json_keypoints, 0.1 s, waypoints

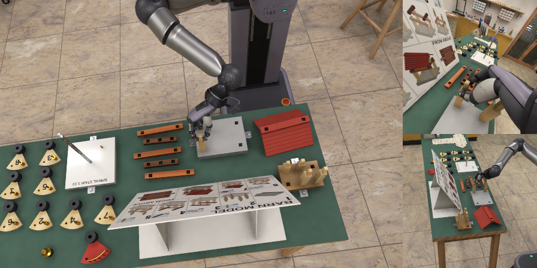R 525 -306 110, 51 -4 -86, 0 -100 5, 6, tips 15 27 105, 13 52 106, 5 38 52, -9 36 47. Base. Camera 930 -272 958, -44 -3 -90, 11 99 -9
{"arm": {"points": [464.2, -300.6, 213.4, 525.5, -293.1, 109.7, 525.4, -318.8, 111.0], "thumb": [14.7, 26.5, 104.6], "index": [13.1, 51.5, 105.8], "middle": [5.3, 38.2, 52.3], "ring": [-8.6, 35.9, 46.8]}, "base": [0.0, 0.0, 0.000]}

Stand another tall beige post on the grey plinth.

{"arm": {"points": [464.9, -301.4, 211.9, 526.2, -289.3, 107.9, 526.0, -324.3, 109.7], "thumb": [13.4, 19.3, 104.6], "index": [12.6, 58.4, 105.6], "middle": [5.4, 36.6, 60.3], "ring": [-8.5, 34.0, 54.3]}, "base": [0.0, -0.3, 0.000]}
